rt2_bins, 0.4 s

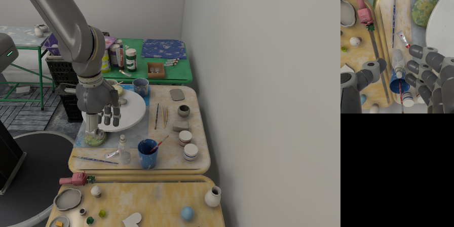R 519 -142 768, 1 3 -100, 18 98 3, 36, tips 0 -31 176, 30 28 178, 0 28 179, -30 27 178. Camera 685 -603 1254, 7 73 -68, 100 -4 6

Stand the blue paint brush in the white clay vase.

0 77 127 115 134 128 129 228 128 132 128 128 124 128 128 125 128 128 125 128
